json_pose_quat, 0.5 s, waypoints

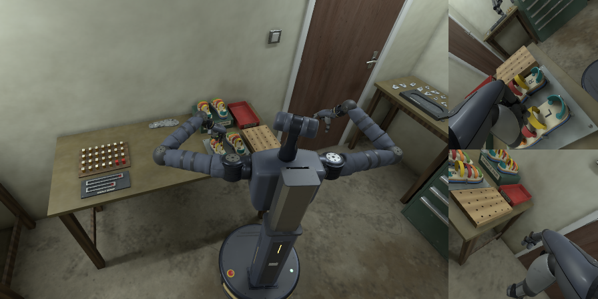R 458 -333 169, 1 0 -100, 82 57 0, 82, tips 15 -2 124, 24 95 125, 6 95 125, -10 41 66, -21 39 59. L 434 256 80, 2 -1 -100, -29 96 -2, 0, tips 21 -43 81, 18 -44 123, 6 -43 74, -10 -40 66, -22 -39 60. Base. Camera -714 337 1143, 71 -7 -70, -6 -100 4
{"right": {"position": [0.458, -0.333, 0.169], "rotation": [0.003, 0.461, 0.887, 0.001], "gripper": 0.082, "thumb": [0.015, -0.002, 0.124], "index": [0.024, 0.095, 0.125], "middle": [0.006, 0.095, 0.125], "ring": [-0.010, 0.041, 0.066], "little": [-0.021, 0.039, 0.059]}, "left": {"position": [0.434, 0.256, 0.080], "rotation": [0.008, -0.147, 0.989, -0.007], "gripper": 0.000, "thumb": [0.021, -0.043, 0.081], "index": [0.018, -0.044, 0.123], "middle": [0.006, -0.043, 0.074], "ring": [-0.010, -0.040, 0.066], "little": [-0.022, -0.039, 0.060]}, "base": [0.000, 0.000, 0.000]}

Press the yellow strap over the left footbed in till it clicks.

{"right": {"position": [0.460, -0.331, 0.169], "rotation": [0.002, 0.460, 0.888, 0.000], "index": [0.023, 0.095, 0.125], "middle": [0.006, 0.096, 0.125], "ring": [-0.010, 0.040, 0.066]}, "left": {"position": [0.421, 0.257, 0.090], "rotation": [0.001, -0.145, 0.989, 0.000], "thumb": [0.021, -0.044, 0.080], "index": [0.016, -0.055, 0.127], "middle": [0.007, -0.044, 0.075], "little": [-0.022, -0.038, 0.060]}, "base": [0.000, 0.000, 0.001]}
